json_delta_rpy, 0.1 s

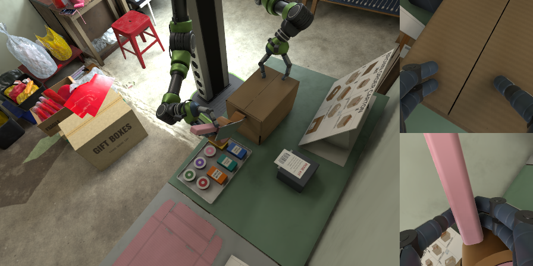R 577 -549 278, 100 9 -3, 3 -58 -81, 16, tips 0 -15 144, 12 16 146, -12 19 146. L 541 -170 213, 33 -48 -81, -88 -47 -8, 65, tips 0 41 145, 12 -41 146, -12 -41 146. Base. Camera 978 -821 1007, -49 26 -84, 66 73 -16

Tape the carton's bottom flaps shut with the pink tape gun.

{"right": {"position": {"x": 0.1, "y": 1.3, "z": 5.9}, "rotation": {"roll": -1.5, "pitch": -0.3, "yaw": -0.2}, "grip": 0.00}, "left": {"grip": 0.53}}
